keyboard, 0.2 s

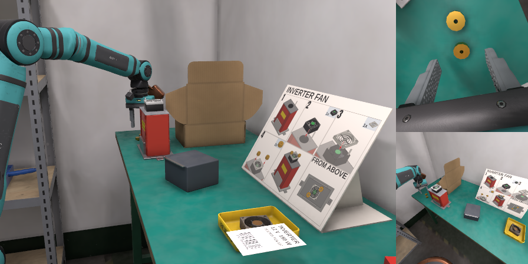R -237 356 1498, 0 100 0, -99 0 11, 60. Camera 411, 0 25 97, 100 0 0

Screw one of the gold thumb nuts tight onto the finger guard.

> d1 f6 e2 x7
